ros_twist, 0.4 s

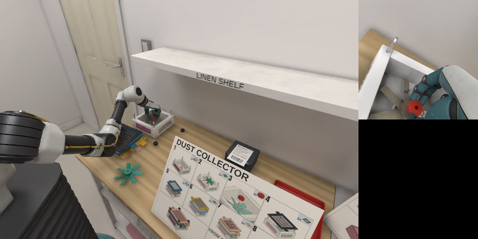R 634 -372 65, 0 0 -100, 67 -74 0, 17, tips 15 32 123, 24 64 125, 7 65 125, -9 40 64, -21 39 57. Base. Camera -265 -561 647, 83 3 -55, 3 -100 -1

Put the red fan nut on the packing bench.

twist: {linear: {x: -0.002, y: -0.003, z: 0.003}, angular: {x: 0.01, y: 0.00, z: 1.95}}
gripper: {position: 0.002}
thumb: {thumb_x: 0.000, thumb_y: 0.000, thumb_z: 0.000}
index: {index_x: 0.000, index_y: 0.000, index_z: 0.000}
middle: {middle_x: 0.000, middle_y: 0.000, middle_z: 0.000}
ring: {ring_x: -0.001, ring_y: 0.000, ring_z: -0.010}
little: {little_x: 0.000, little_y: 0.000, little_z: -0.008}
cmd_vel: {linear: {x: 0.000, y: 0.000}, angular: {z: 0.000}}
